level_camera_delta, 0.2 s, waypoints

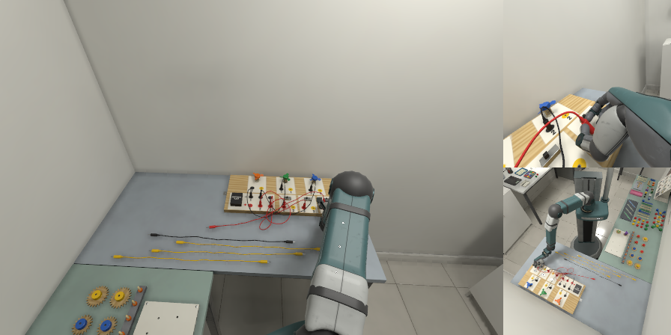R 337 823 751, -29 54 79, 94 1 35, 1, tips 18 35 107, 18 57 108, 6 45 63. Base. Camera 873, 0 63 77, 100 0 0

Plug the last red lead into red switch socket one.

R500505499500501500499t500504499i501495497m500500500 B500500500
